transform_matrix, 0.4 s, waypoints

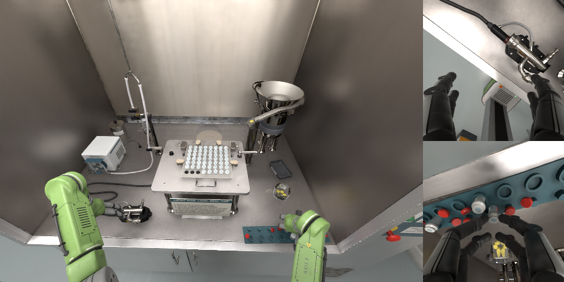R 443 -348 52, 41 -12 -91, 28 96 0, 16, tips 18 -15 147, 18 16 147, -18 10 145, -18 -11 145. L 407 433 143, 0 0 -100, 57 -82 0, 126, tips 18 74 147, 18 -74 147, -18 -74 147, -18 74 147. Base. Head 0 41. Camera 117 0 830, 75 0 -66, 0 -100 0
right matrix: -0.870 0.282 0.406 0.443 0.257 0.959 -0.116 -0.348 -0.422 0.004 -0.907 0.052; gripper: 0.016; thumb: 0.018 -0.015 0.147; index: 0.018 0.016 0.147; middle: -0.018 0.010 0.145; ring: -0.018 -0.011 0.145
left matrix: 0.820 0.572 0.001 0.407 0.572 -0.820 0.000 0.433 0.001 0.001 -1.000 0.143; gripper: 0.126; thumb: 0.018 0.074 0.147; index: 0.018 -0.074 0.147; middle: -0.018 -0.074 0.147; ring: -0.018 0.074 0.147
base: 0.000 0.000 0.000
head: 0.000 0.714

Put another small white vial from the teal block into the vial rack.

right matrix: -0.862 0.308 0.403 0.447 0.280 0.952 -0.128 -0.331 -0.423 0.002 -0.906 0.114; gripper: 0.001; thumb: 0.018 -0.012 0.146; index: 0.018 0.011 0.145
left matrix: 0.820 0.572 0.001 0.406 0.572 -0.820 0.000 0.434 0.001 0.000 -1.000 0.143
